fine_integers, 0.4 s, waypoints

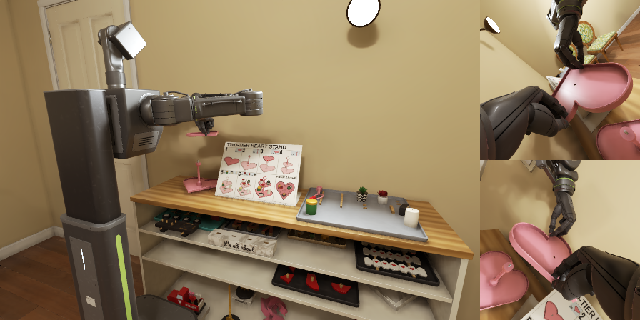R 465 -112 322, 20 -1 -98, 95 24 19, 0, tips 13 34 103, 20 43 105, 5 43 104, -9 36 47, -18 35 42. L 581 -17 321, 2 -20 -98, 12 97 -19, 0, tips 13 -35 104, 20 -45 106, 5 -44 104, -9 -36 47, -18 -35 43. Base. Camera -601 -786 463, 89 40 -22, 41 -91 -2
46535,-11156,32203,18356,23349,1712,0,1272,3433,10266,1975,4323,10513,474,4333,10446,-867,3586,4660,-1838,3499,4232,58124,-1673,32104,1779,30868,-3047,0,1269,-3525,10381,2039,-4473,10557,518,-4410,10439,-894,-3608,4726,-1839,-3546,4258,0,0,0

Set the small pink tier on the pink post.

46488,-11148,32279,18362,23353,1724,0,1704,6470,8445,1502,2563,9581,377,2607,9243,-877,3606,4631,-1804,3499,4232,58057,-1676,32163,1801,30850,-3036,0,1846,-7083,8059,1539,-2672,9657,318,-2609,9238,-865,-3588,4714,-1808,-3547,4253,-328,5805,230
